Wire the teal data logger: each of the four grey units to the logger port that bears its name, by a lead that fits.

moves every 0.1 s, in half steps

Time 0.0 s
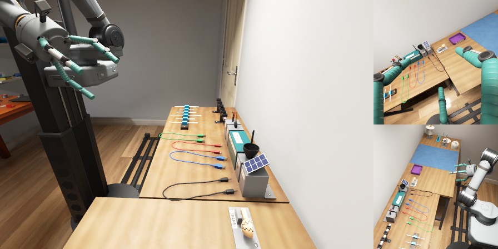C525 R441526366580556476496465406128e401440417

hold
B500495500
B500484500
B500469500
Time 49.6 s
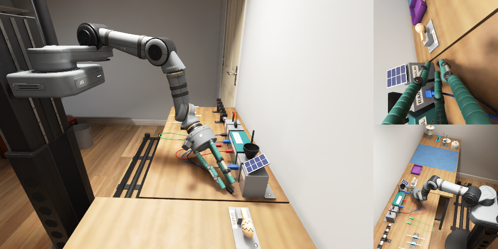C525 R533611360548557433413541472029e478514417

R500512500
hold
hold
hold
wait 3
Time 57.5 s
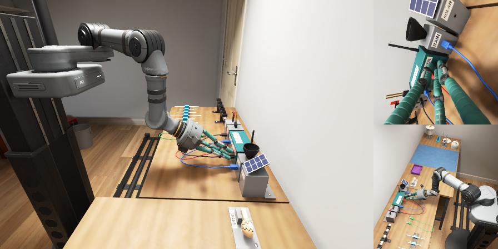C525 R539603390587549498476540411015e469508396

hold
hold
R500500500500500500510
hold
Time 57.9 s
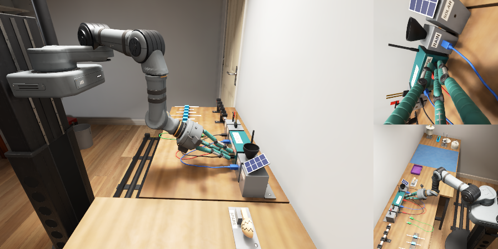C525 R539603390587549498476540411017e469508396

hold
hold
R498498501
R487488501
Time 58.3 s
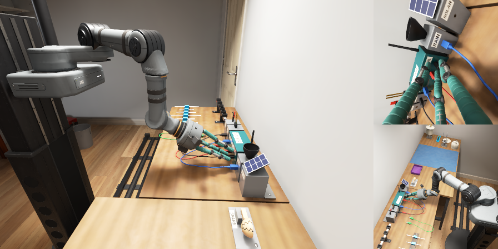C525 R539603390587549498475540411026e469508396

R473476505
R463476524501500502500
R461480548501502502503
R460490574502504503500
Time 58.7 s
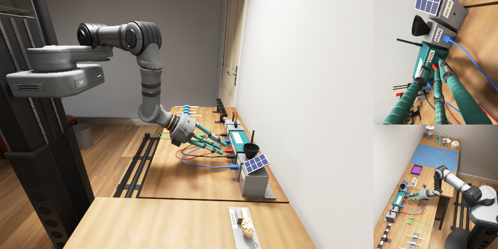C525 R531598395586550497474540412027e467502398

R462500592505506504500
R463504598505506504500
R462504597503506505500
R462506585502504503500
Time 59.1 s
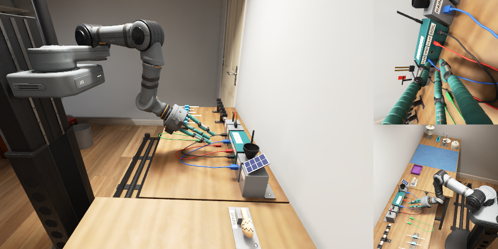C525 R523598416584553495469541414029e467500416

R464510570501502502500
R475510547
R484506528
R492504514
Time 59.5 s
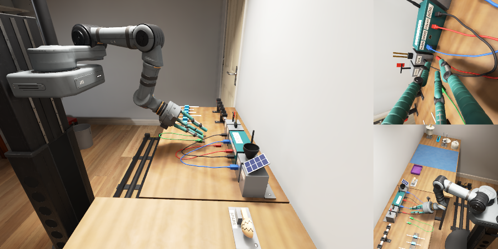C525 R517600427584554495468542415029e466502427

hold
hold
hold
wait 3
R519510500
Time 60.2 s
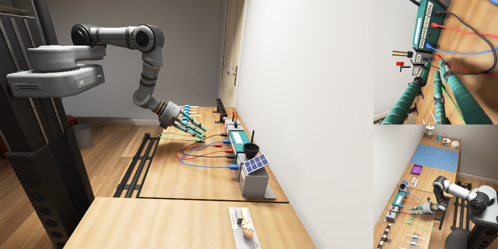C525 R516600428584554495468542415029e466503427

R538522498
R556532497
R562536496
R552534497
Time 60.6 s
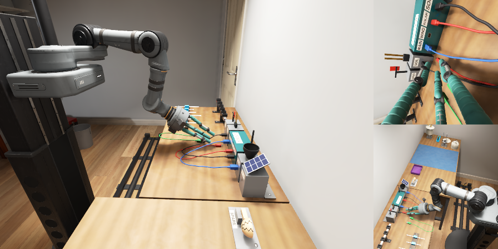C525 R528607427584554495468542415029e470508430

R536528498
R524522497500498500500
R518518499500498500493
R509516499
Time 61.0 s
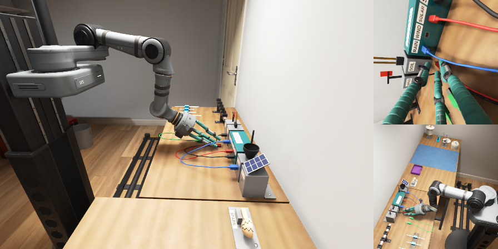C525 R533612427584554496469542414028e472513430

R502512499
R499510498
hold
hold
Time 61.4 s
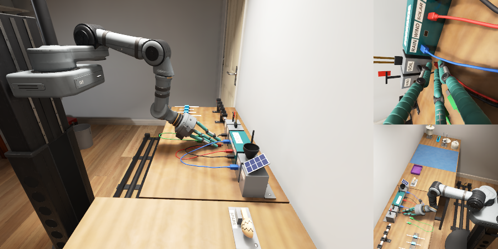C525 R534613427585553497470542414021e472515430

R500506496499502503478
hold
hold
hold
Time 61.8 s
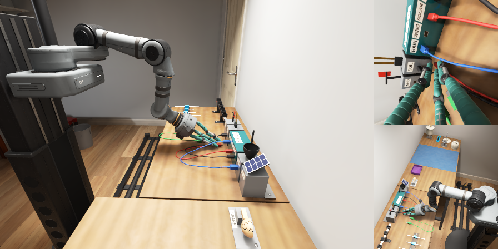C525 R534613427584553496470542415017e472514430

hold
hold
hold
hold
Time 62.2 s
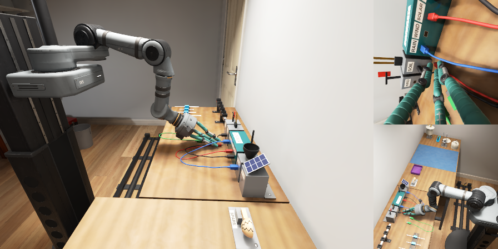C525 R534613427584553496470542415016e472514430

R497488499504502502500
R496468498506500503500
R498446492505500501500
R496432481504500500500
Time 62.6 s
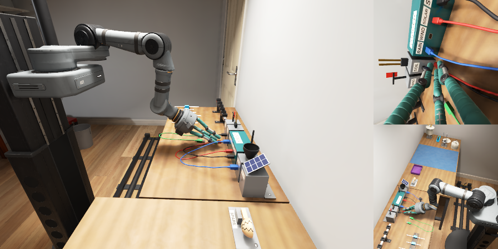C525 R534606426584555498468544416016e472507428

R492440456503502501500
R492460428
R495480408502502499500
R494494399
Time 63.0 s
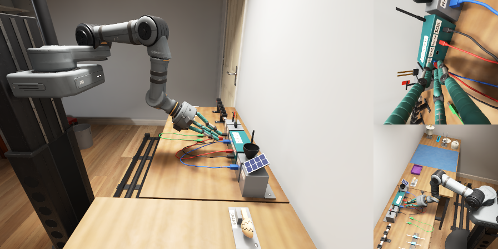C525 R532597412583555497467545417016e471497415

R494500399500502500500
R495500401500502500500
R495500401500504500500
R492500400
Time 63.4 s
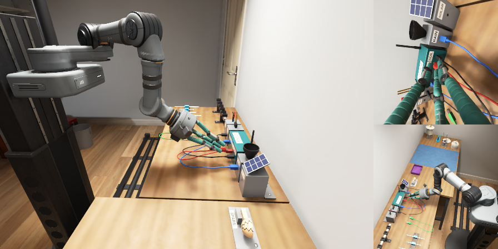C525 R531597390583555495465546418016e468497396

R494500399500502500500
R495500401500502500500
R495500408500504500500
R495502417
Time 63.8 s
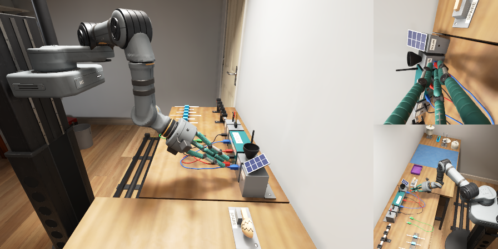C525 R530597368583555494464546419016e463498380

R500514437
R506526459500502500500
R508526479
R508520493
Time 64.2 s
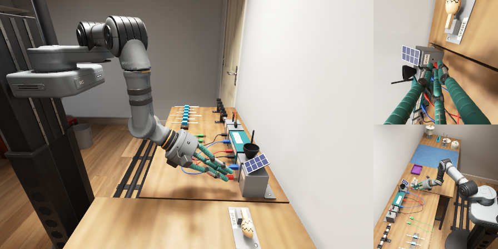C525 R531601358583555493463546419016e462503373

R503512498
hold
hold
hold
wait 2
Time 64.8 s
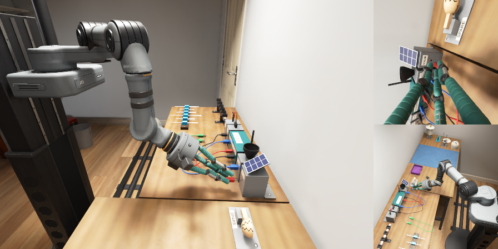C525 R531603358583555493463546419016e462504373

hold
R502500499
R506500499503502498500
R509500499505504497500
R511500498505504497500
